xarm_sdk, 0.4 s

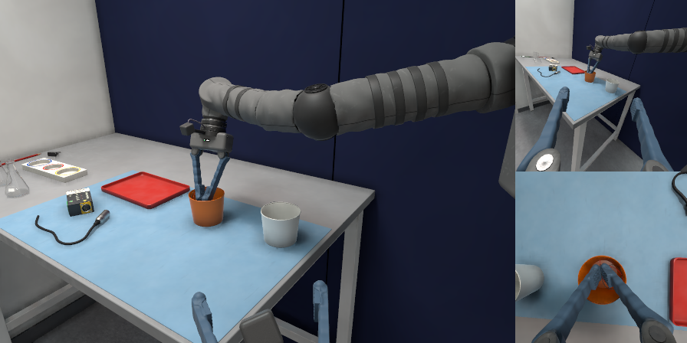R 671 -338 69, 9 37 -93, 97 -26 -1, 0. L 455 137 167, 27 -96 -7, -96 -27 2, 124. Camera 399 485 464, 15 -92 -36, -99 -16 -1
right.set_servo_cartesian([671.4, -338.4, 69.1, -179.5, -22.1, 74.9])
right.set_gripper_position(0)
left.set_servo_cartesian([455.3, 137.2, 167.2, 167.8, -85.6, -62.3])
left.set_gripper_position(850)

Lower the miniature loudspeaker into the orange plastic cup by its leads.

right.set_servo_cartesian([671.0, -338.3, 44.9, -179.8, -22.0, 75.0])
